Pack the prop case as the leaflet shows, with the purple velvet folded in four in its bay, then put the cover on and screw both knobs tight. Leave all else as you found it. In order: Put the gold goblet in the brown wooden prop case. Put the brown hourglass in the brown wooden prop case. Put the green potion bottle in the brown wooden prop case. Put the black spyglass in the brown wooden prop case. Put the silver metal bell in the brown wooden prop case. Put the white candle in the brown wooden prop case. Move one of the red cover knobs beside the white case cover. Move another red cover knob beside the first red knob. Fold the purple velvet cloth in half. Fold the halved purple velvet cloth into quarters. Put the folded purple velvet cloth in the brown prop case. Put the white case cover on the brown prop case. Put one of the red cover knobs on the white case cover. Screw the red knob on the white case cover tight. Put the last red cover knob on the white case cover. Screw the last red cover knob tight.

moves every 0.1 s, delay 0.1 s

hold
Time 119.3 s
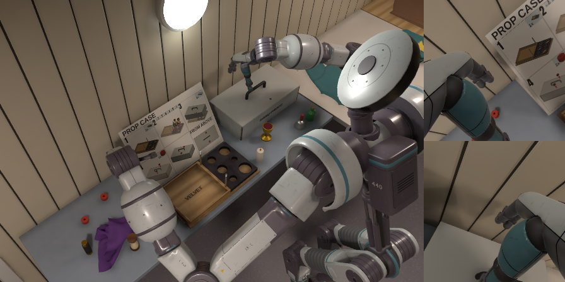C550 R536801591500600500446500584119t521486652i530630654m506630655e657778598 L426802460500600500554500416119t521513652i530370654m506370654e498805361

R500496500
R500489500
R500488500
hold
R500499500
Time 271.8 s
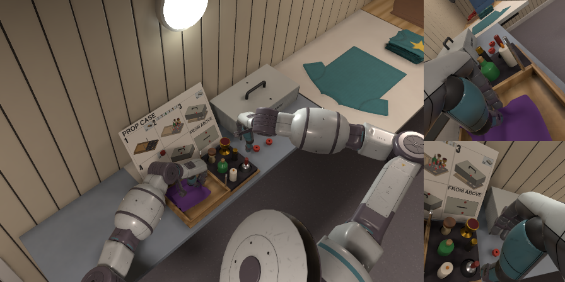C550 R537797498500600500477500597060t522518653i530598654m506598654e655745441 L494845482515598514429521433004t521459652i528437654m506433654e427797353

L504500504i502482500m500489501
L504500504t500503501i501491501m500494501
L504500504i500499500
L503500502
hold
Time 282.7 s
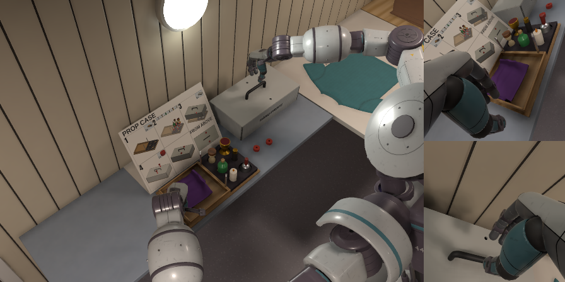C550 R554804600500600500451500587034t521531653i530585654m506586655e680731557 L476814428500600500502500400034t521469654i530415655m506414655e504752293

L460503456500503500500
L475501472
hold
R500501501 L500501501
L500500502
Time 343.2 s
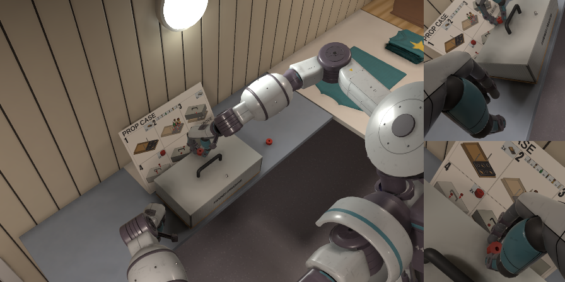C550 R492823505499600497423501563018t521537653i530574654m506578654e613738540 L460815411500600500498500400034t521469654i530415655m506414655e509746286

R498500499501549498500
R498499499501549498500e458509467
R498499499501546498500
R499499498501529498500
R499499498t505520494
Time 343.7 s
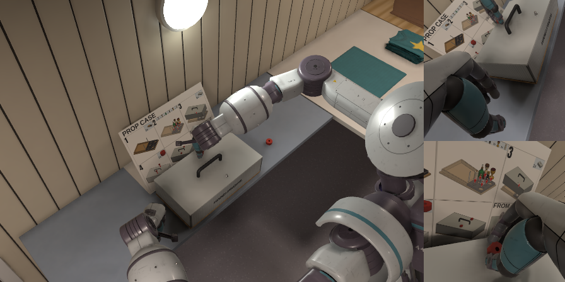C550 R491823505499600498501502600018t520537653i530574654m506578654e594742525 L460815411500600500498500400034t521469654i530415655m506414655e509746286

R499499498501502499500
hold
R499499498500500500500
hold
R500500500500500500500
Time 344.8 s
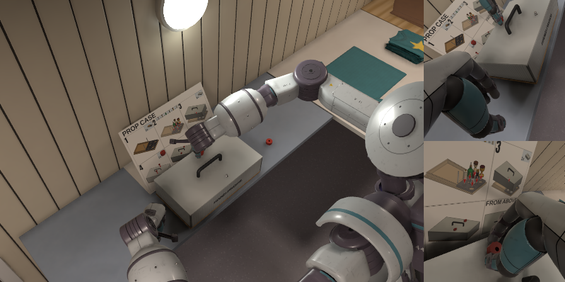C550 R491823506500600499510501599019t521537653i530574654m506578654e591744523 L460815411500600500498500400034t521469654i530415655m506414655e509746286

R498499497499498500500
R499499497500491500500
R500500498500476500500t500499500i500500499m500500499e517491515
R501500498500460500500t500497500i500501499m500501499
R502500498500452501500t500496500i500503500m501503499e537489530
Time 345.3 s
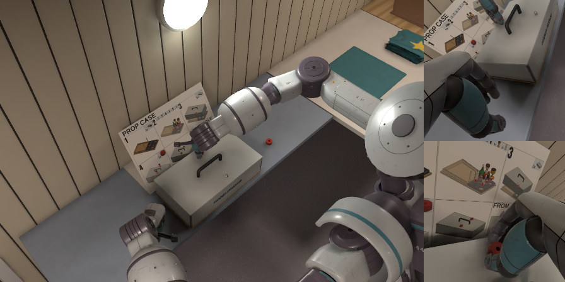C550 R491823505500600499486501599023t521536653i530578654m506581654e594742526 L460815411500600500498500400034t521469654i530415655m506414655e509746286

R503500498499450501500i500503500m501503500
R502499499499450501500e542495529
R502500499499450501500
R502500500499454502500i500502500e535500521
R503500501498459502500i500502500m499500500e528493515
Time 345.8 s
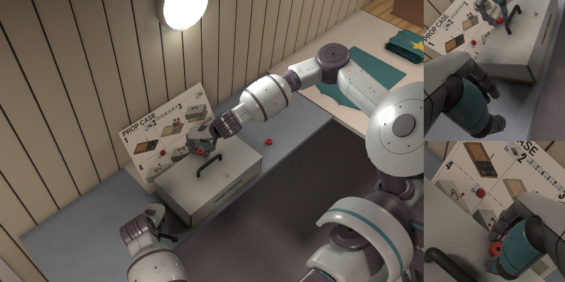C550 R492823504501600500413501549029t521532653i530581654m507584654e613738540 L460815411500600500498500400034t521469654i530415655m506414655e509746286

R502499501498463501500i500502500
R501499501498468501500e514499507
R501501501498471501500
R500500502499473501500
R500500502499473500500
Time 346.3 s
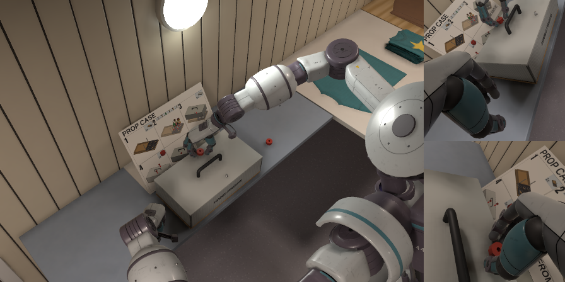C550 R493823504500600499401499488031t521532653i530583654m506584654e622737545 L460815411500600500498500400034t521469654i530415655m506414655e509746286

R501500501499473500500e503536503
R500500500499472500500e502551501
R500501501499472500500e497557496
R500501501500468500500e488559488
R500500501500463500500e478556479
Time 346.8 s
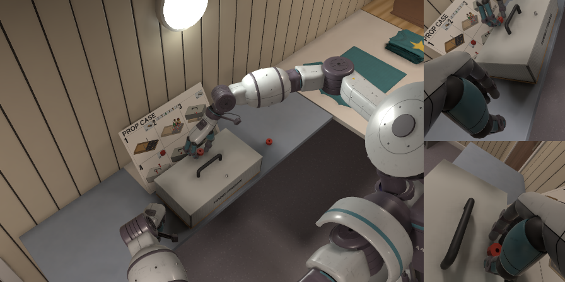C550 R493823504499600499419499441031t521532653i530583654m506584654e623757545 L460815411500600500498500400034t521469654i530415655m506414655e509746286

R501502501500460499500e468539474
R500501501500456499500
R500500501500459499500
R500500500500476499500
R500500500501492499500
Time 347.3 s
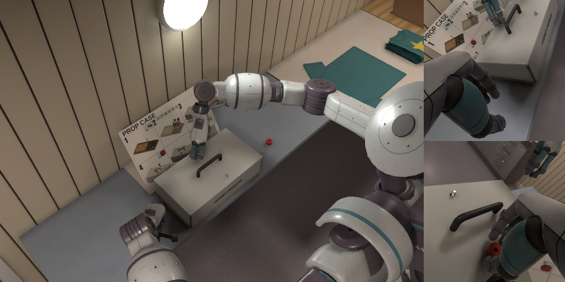C550 R493823505498600498479497402031t521532653i530583654m506584654e607773533 L460815411500600500498500400034t521469654i530415655m506414655e509746286

hold
hold
hold
R500500499500501499500i499501500
R500500500500503499500t500503500i499498500m500497500
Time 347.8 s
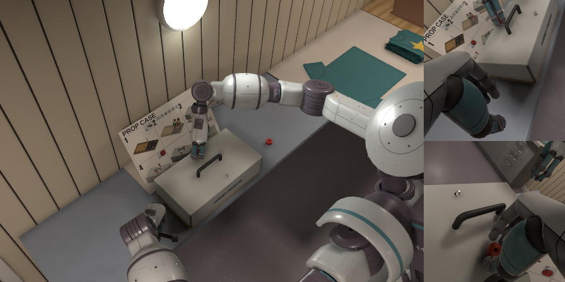C550 R493823505499600499481498402031t521532653i530583654m506584654e604773531 L460815411500600500498500400034t521469654i530415655m506414655e509746286

R500500500500508500500t500504500i500497500m500496500
R500500500500515500500t500499500m500496500e516501511
R500501499500528500500i500497500m500496500
R500500498500540500500i500497500m500496500e538501524
R501500498499542501500m500496500
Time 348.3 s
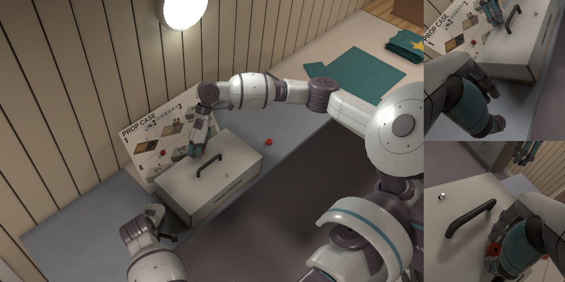C550 R493823505501600500451500413027t521531653i530580654m506579654e611773535 L460815411500600500498500400034t521469654i530415655m506414655e509746286

R501498499499540501500i500497500e533491520
R500500499499538501500t500502500i500501500m501500500
R499500499499536501500t501508499i500497499m500497499e519493511
R499500499500535501500t502516496i500493497m500494497
R500500500500535501500t502522494i499487496m500491496
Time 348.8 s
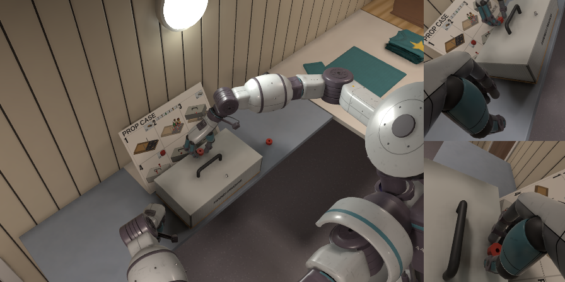C550 R493823504501600498406500467023t521534653i530576654m506578655e625769545 L460815411500600500498500400034t521469654i530415655m506414655e509746286

R499499500500536501500i499490497
R499499500500537500500i499490497m501490496
R499499500501539500500i500490497m501489496
R499499500501542500500
R499499500501545499500t501517495
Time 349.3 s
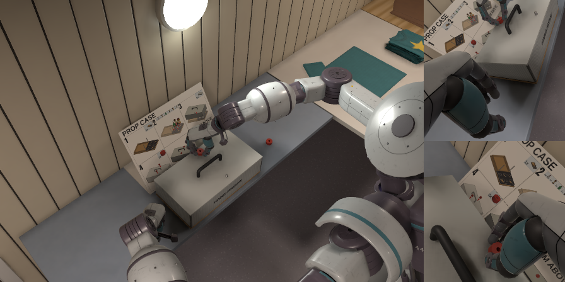C550 R492823504499600498406500535017t522538652i530574653m505578655e624769544 L460815411500600500498500400034t521469654i530415655m506414655e509746286

R499499500501548499500t501519495i499489497m501487496e464502479
R499499500501549499500
R499499501501550498500e457504470
R500500500501550498500t501520494i499487496m501485495e455497468
R500500499501549498500e456475470
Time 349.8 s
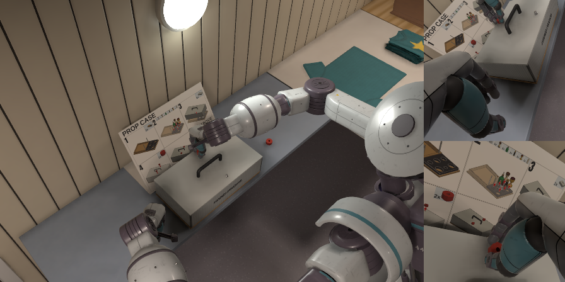C550 R491823505498600497469502595017t522538653i530573654m506578655e606772533 L460815411500600500498500400034t521469654i530415655m506414655e509746286

R501499499501536498500e466470477
R501499498501517498500
Rt500519494i500489496m501486495
Rt500517495i500490496m500488495
R501499500500500500500t500515496i500491497
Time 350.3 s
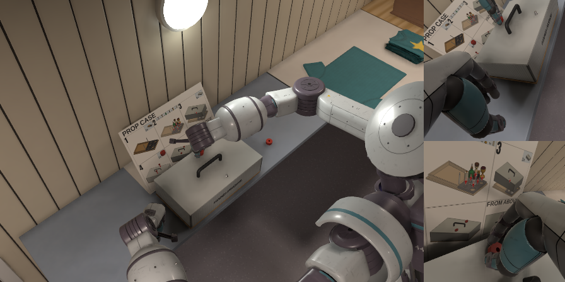C550 R491823506499600499510501599017t522538653i530573654m506578656e594764524 L460815411500600500498500400034t521469654i530415655m506414655e509746286

Ri499491497m501487495
Rt500516495
hold
hold
R500500500500500500500
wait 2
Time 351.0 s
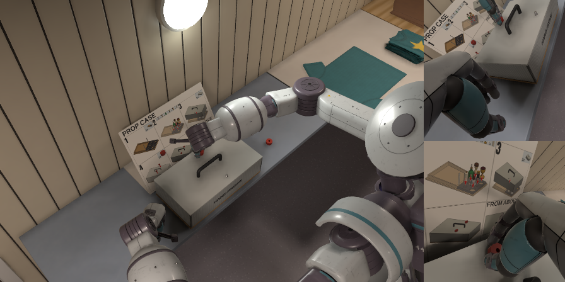C550 R491823506498600499510501599017t522537653i530572654m506577656e594764524 L460815411500600500498500400034t521469654i530415655m506414655e509746286

hold
R500500500
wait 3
R501500498500501499500t499513496i500495498m500491496e498496499
R501499496499501499500t500505499i500498499m500497499e497491499
R501499496499496499500t500499500i499500500m501500500e501486503
R502500496500489500500i499500500m501500500e507487508
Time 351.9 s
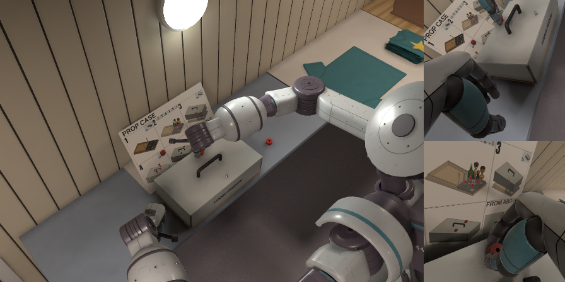C550 R491823506499600499511501599018t522537653i531573654m506578656e593762524 L460815411500600500498500400034t521469654i530415655m506414655e509746286

R502500497500473500500t500498500e520488519
R502501497499458500500t499498500i500499499m500500499
R502501497499451501500t499496500i500501499m500501499
R503501497499449501500t499494500i500506499m500506498
R503501498499449501500t500497500i500508500
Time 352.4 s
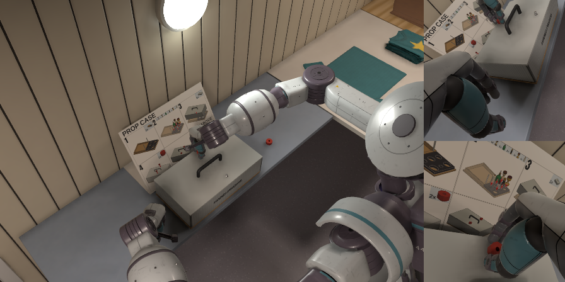C550 R491823505500600499457501590024t522534653i530576654m506580656e605757534 L460815411500600500498500400034t521469654i530415655m506414655e509746286

R502500498499450502500i500508500e541500524
R502500500499454502500t500502500i500504501m500501500
R502499500498458502500i500500501m500499500
R502501501498461501500m500498500e520500510
R501500502499465501500
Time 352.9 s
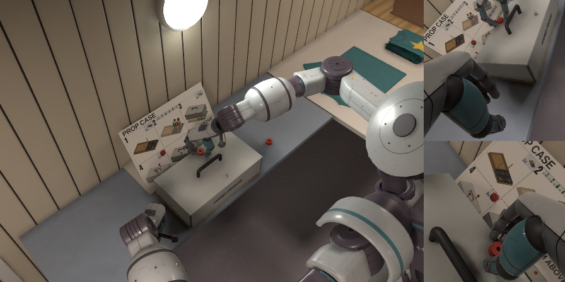C550 R492823504501600500403501524033t522532653i530585654m506585654e622757545 L460815411500600500498500400034t521469654i530415655m506414655e509746286

R501499501499468501500
R501500501498469501500
R501500501498469501500
R501500502499469501500
R500500501500468500500e488526491
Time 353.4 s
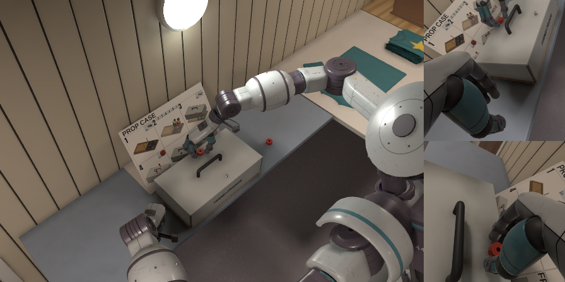C550 R493823504500600499407499464031t521532653i530583655m506584654e625759546 L460815411500600500498500400034t521469654i530415655m506414655e509746286

R500500501500464500500e480540483
R500501500500461500500
R500501502500458499500
R500501502500455499500
R499501500500463499500
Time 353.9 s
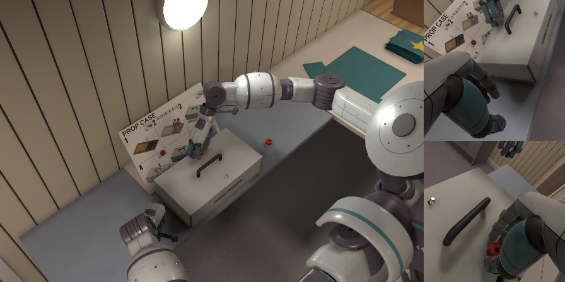C550 R493823505499600499450499413031t521532653i530583655m506584654e614773538 L460815411500600500498500400034t521469654i530415655m506414655e509746286

R499500499500482499500
R500499500501495499500
hold
hold
hold
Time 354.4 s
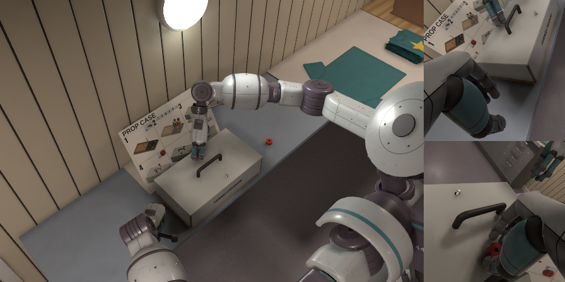C550 R493823505499600499482498402031t521532653i530583655m506584654e604772531 L460815411500600500498500400034t521469654i530415655m506414655e509746286

R499500499500501500500t500501500i500498500m500499500
R500500500500503500500t500505500i500494500m500496500
R501500500500508500500t499500500
R501500500500515500500t500499500i500494500m500496500
R500501499500529500500m500496500e529503519
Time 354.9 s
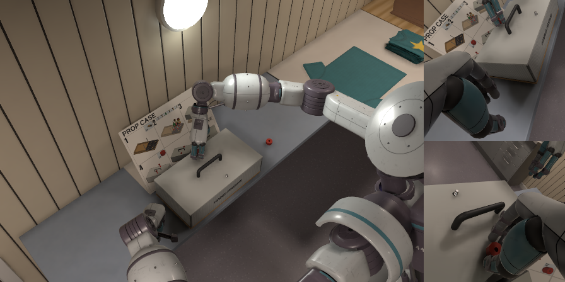C550 R493823505500600499476499403026t521533653i530579655m506581654e606773532 L460815411500600500498500400034t521469654i530415655m506414655e509746286

R500500499499540500500m500496500
R500499499499542501500t501509498i500495498m500499499e537496523
R500499499499540501500t501518496i499490496m500497498
R499499499499538501500t502524493i499486495m500494497
R499500499499536501500e518496510
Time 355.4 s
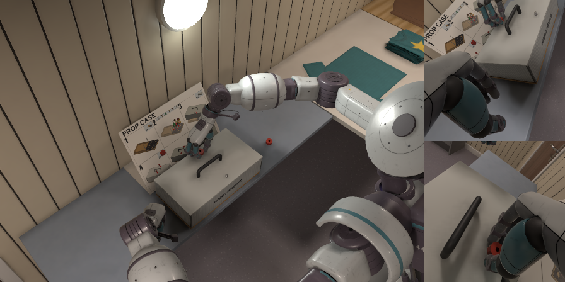C550 R493824504501600499422500438020t521536653i530574654m506579654e621771542 L460815411500600500498500400034t521469654i530415655m506414655e509746286

R499499499500535501500i500487496m500492497e512511503
R499499499500535501500
R498499499500537501500t503520494
R498499499501538500500i499487495
R498499499501541499500
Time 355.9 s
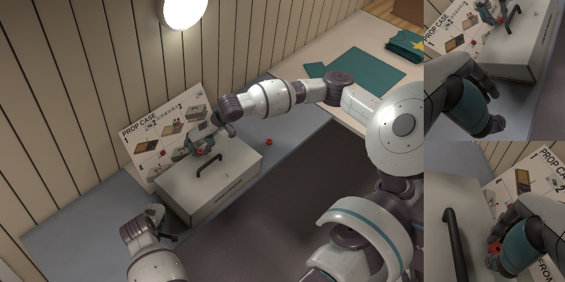C550 R492824504500600498400500500018t521537652i530573654m506578654e626773544 L460815411500600500498500400034t521469654i530415655m506414655e509746286

R498499499501544499500
R498499500501547500500
R498499499501549500500e463504478
R498499499501549499500
R498499500501549498500e456502469
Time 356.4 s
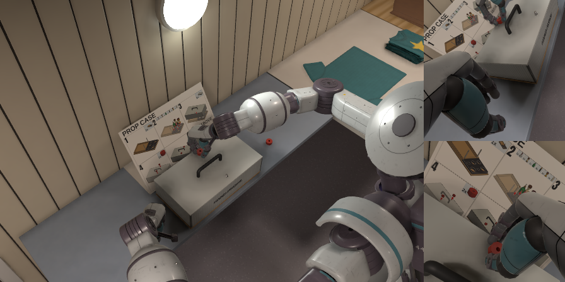C550 R491824505499600497433501574018t521537652i530573654m505579654e614777537 L460815411500600500498500400034t521469654i530415655m506414655e509746286

R499499499501549498500e455484470
R499499499501548498500e455464473
R499499499501533498500e468468481
R499498498501514498500
hold
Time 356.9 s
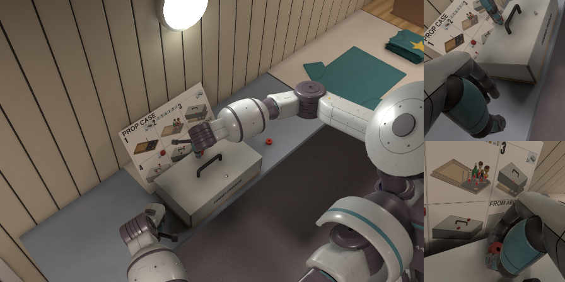C550 R491824505498600498508502600018t520538652i530573654m505579654e595768524 L460815411500600500498500400034t521469654i530415655m506414655e509746286

hold
R500500500500500500500
hold
hold
hold
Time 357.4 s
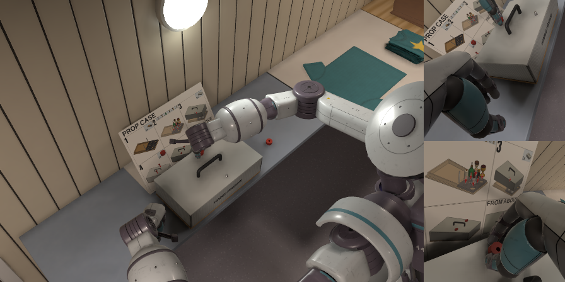C550 R491824506499600499510501599018t521538652i530573654m505579654e594768523 L460815411500600500498500400034t521469654i530415655m506414655e509746286

R500500500
hold
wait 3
R500499499500501500500t502511497i500493497m500495498e498496499
R499498497t500501500i500499500m500499500e497490499
R499499497500496500500t500499500i500501500m500501500e500485503
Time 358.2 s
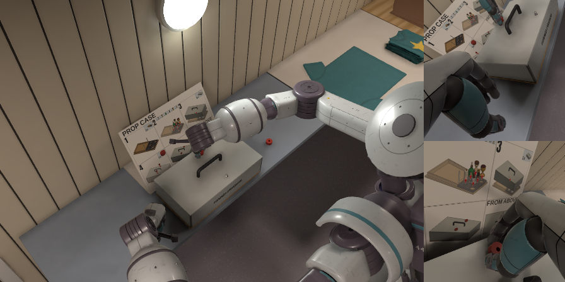C550 R491824506499600499511501599018t521537652i530573654m505579654e594767523 L460815411500600500498500400034t521469654i530415655m506414655e509746286

R500499497500488500500e506487509
R501499498499473500500t500499500m500500499
R501500498499458500500t500498500i500500499m500500499e533490529
R502499498500451501500t500496500i500502499m500502499e540496531
R503499498500450501500t500498500m500503500
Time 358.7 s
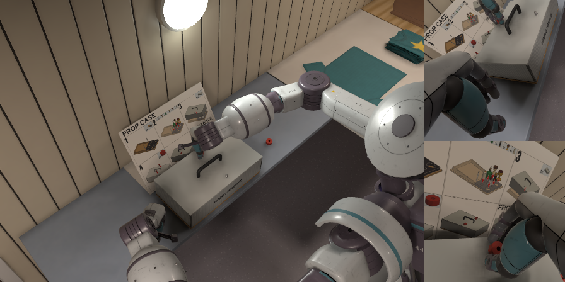C550 R491824505500600499474501596023t521536652i530577654m505581654e601761531 L460815411500600500498500400034t521469654i530415655m506414655e509746286

R503501499499450501500
R502500500498451501500e541498525
R503500501498454502500i500502500m501500500
R502499501499458502500t500499501i500504501e528498515
R502500501499461501500i500504501
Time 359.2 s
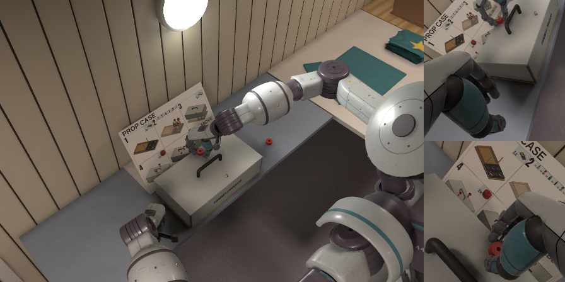C550 R492823504501600500408501539027t521534652i530579654m505584654e620760544 L460815411500600500498500400034t521469654i530415655m506414655e509746286

R501499501498465501500i500503501m500500501
R501499501498467501500
R501500502499468501500t501500500
R501501502499468501500i500501500
R501501502499468500500e492513494
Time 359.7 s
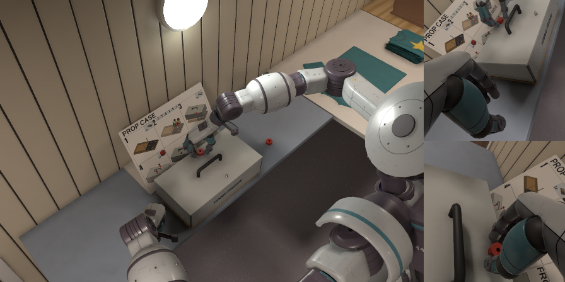C550 R493823504500600500403500474030t521533653i530583655m506584655e626761546 L460815411500600500498500400034t521469654i530415655m506414655e509746286

R500500502499467500500e487520490
R500499501499464500500e478528484
R501502501499461499500
R500501502500457499500
R500500501501454499500
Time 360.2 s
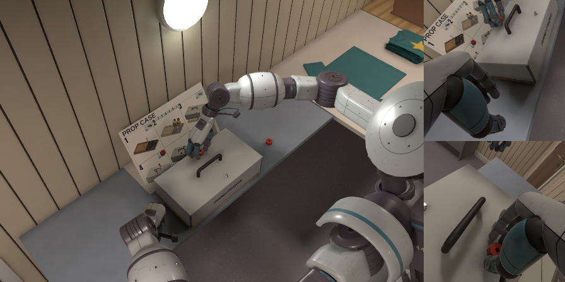C550 R493823505499600499439498421031t521533653i530584655m506584655e618772540 L460815411500600500498500400034t521469654i530415655m506414655e509746286

R500500499500466499500
hold
R501500501500497499500
R501500501e498495500
Re499495500
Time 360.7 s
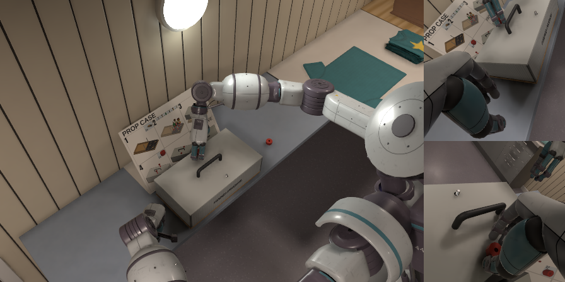C550 R493823505499600498481498402032t522532653i530584655m506584655e605772531 L460815411500600500498500400034t521469654i530415655m506414655e509746286

hold
Rt500501500i500499500m500499500
R500500500t500505500i500496500m500495500
R500500500500502500500t500501500i500495500m500494500
R500500500500507500500i500495500m500494500
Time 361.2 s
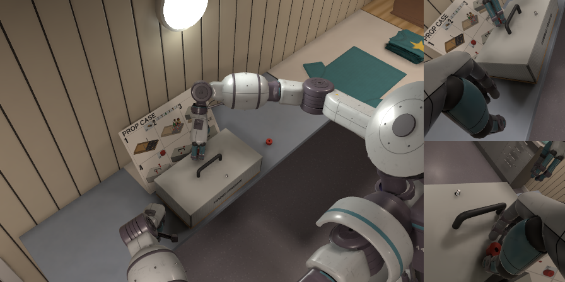C550 R493823505499600498481498402030t522533654i530583655m506583655e604771531 L460815411500600500498500400034t521469654i530415655m506414655e509746286

R500500499500513500500i500495500m500495500
R500500499500524500500t500507499i500498499m500499499
R500500499500537500500t501515497i499494498m500498498e535498524
R501500498500541500500t502524493i499490496m500496497e537477527
R501499498499539501500t503524493i499488496m500493497e531456525
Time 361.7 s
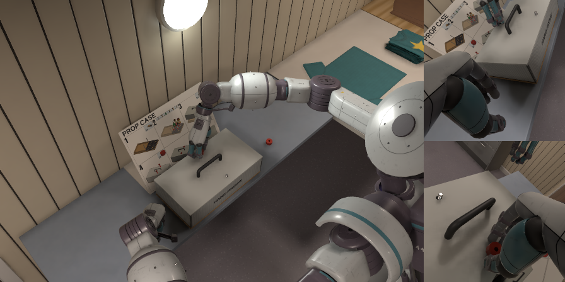C550 R493824505500600499447500415022t521534653i530576654m506577654e614771538 L460815411500600500498500400034t521469654i530415655m506414655e509746286

R500499498499536501500t504523493i500487496m501491497e522453518
R500499498499533501500
R500499498499529501500
R500499498499528501500e503467502
R500499498500528500500
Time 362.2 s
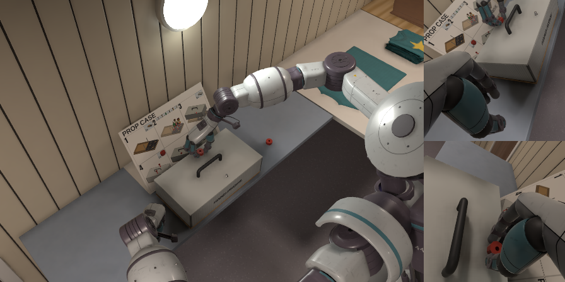C550 R493824505500600499407500464019t520537653i530575654m506577654e624752546 L460815411500600500498500400034t521469654i530415655m506414655e509746286

R500499498500528500500e496473497
R500499498500529500500
R500499498501529500500
R499500498501533499500
R499499498500538499500e479498489
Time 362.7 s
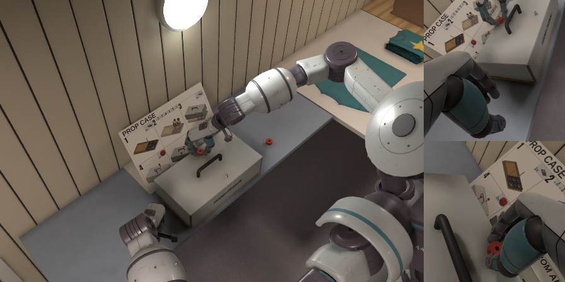C550 R492824504500600498401500516019t520537653i530575654m506578654e622740545 L460815411500600500498500400034t521469654i530415655m506414655e509746286

R499499498501542499500
R498499499501546499500e465499479
R498499499501548499500
R498499499501549499500e458504471
R498499500501549498500t505522493
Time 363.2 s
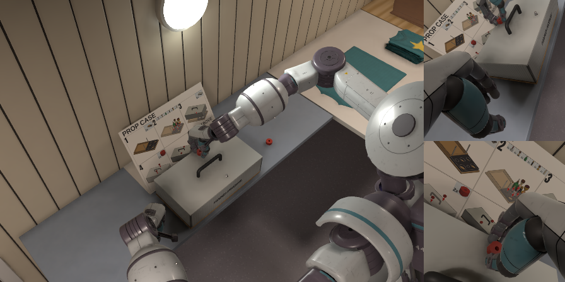C550 R492824505499600497442502582019t520537653i530575654m506578654e608741537 L460815411500600500498500400034t521469654i530415655m506414655e509746286

R497499500501549498500e459508466
R498499499501539498500
R498499498501519498500
R499499499501505499500
hold
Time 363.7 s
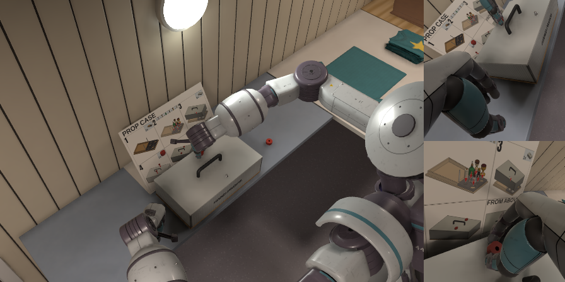C550 R491824505499600498510502599019t521537653i530575654m506578654e592746524 L460815411500600500498500400034t521469654i530415655m506414655e509746286

hold
R498499498500501499500t503511497i499494498m500495498
Rt499500500i500499500m500499500
R499499499500496500500t500499500i500501500m500501500
R499499499500488500500t500499500
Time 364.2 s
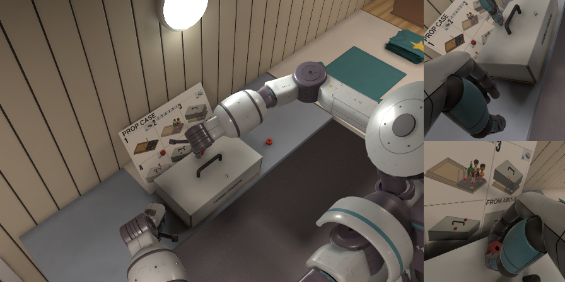C550 R491824505500600499511501599020t521537653i530577654m506578655e591746523 L460815411500600500498500400034t521469654i530415655m506414655e509746286

R500499498499473500500t500499500e519491517
R501500498499459501500t500499500i500501500m500501500
R502500498500451501500t500496500i500503500m500503500e539489531
R503500498500450501500i500504500m500504499
R503499499499450501500m501503499e543495529
